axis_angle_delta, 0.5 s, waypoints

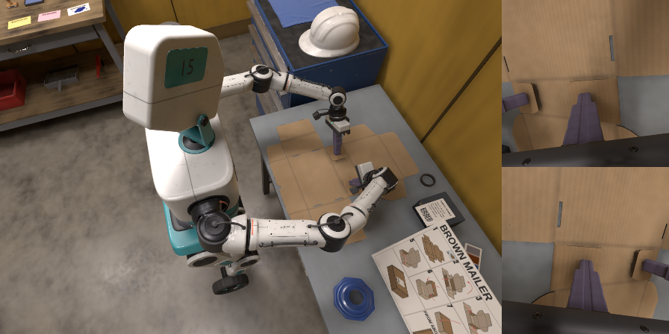R 604 -87 803, 1 42 -91, 1 91 42, 0. L 606 67 803, -1 -41 -91, 1 91 -41, 0. Base. Camera 107 -506 1928, 10 48 -87, 96 -29 -6

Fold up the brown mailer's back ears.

right position: -0.1 -2.1 3.8; rotation: -1.00 0.06 0.00 9.4
left position: 0.0 2.1 3.9; rotation: 1.00 -0.04 -0.01 9.1; gripper: 0.0
base: 0.0 0.0 0.0
